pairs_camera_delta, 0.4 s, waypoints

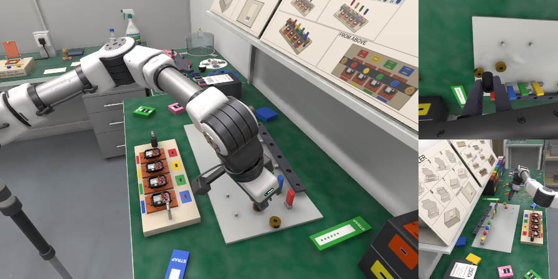R 102 124 522, 32 63 70, -52 -50 69, 18. Base. Camera 506, -2 -80 -59

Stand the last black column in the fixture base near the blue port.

position x=-162 y=-32 z=-16 rotation rx=-0.4 ry=-0.1 rz=+1.2 grip=-3 | base forward=+0 left=+0 turn_left=+0.0
